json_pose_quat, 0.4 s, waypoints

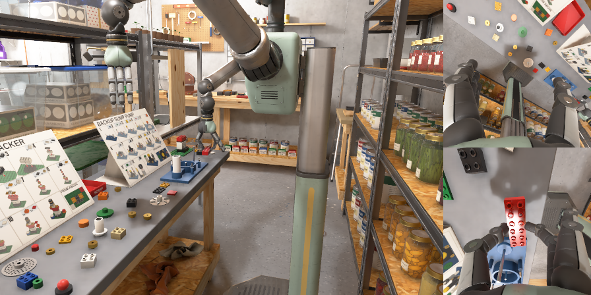R 410 -298 66, 0 -1 -100, -100 -9 0, 25, tips 0 -23 144, 23 85 142, 0 20 145, -23 88 140. L 464 387 398, 0 -1 -100, 54 -84 0, 126, tips 0 76 145, 23 -74 147, 0 -74 147, -23 -74 147. Base. Camera -94 1280 502, 25 -93 -25, -96 -26 1
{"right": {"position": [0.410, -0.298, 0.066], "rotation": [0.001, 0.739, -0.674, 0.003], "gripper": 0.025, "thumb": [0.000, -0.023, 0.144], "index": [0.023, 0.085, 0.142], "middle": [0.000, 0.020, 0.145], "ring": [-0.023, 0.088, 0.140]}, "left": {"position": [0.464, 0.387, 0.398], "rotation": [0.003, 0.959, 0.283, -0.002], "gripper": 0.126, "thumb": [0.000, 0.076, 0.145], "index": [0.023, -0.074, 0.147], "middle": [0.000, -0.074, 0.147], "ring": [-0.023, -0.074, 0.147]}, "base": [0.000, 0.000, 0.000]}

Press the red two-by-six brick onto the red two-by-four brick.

{"right": {"position": [0.480, -0.341, 0.104], "rotation": [0.001, 0.725, -0.689, 0.002], "gripper": 0.010, "thumb": [0.000, 0.001, 0.134], "index": [0.023, 0.090, 0.139], "middle": [0.000, -0.016, 0.127], "ring": [-0.023, 0.084, 0.143]}}
